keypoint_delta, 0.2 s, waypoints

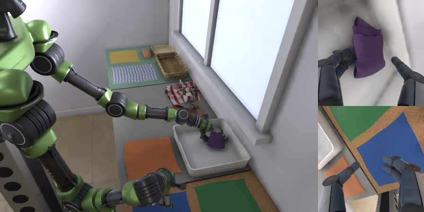R 43 822 534, 28 94 20, -26 27 -93, 53, tips 0 -35 145, 12 35 146, -12 34 146. L 305 929 943, 61 79 4, 73 -54 -41, 89, tips 0 57 145, 12 -54 147, -12 -44 146. Base. Camera 975, 0 60 80, 100 1 0

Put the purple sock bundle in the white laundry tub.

R500500500502499505499501496t500500500i500500500m500500500 L497507501512492492487509506t500500500i500496500m500471496 B500500500
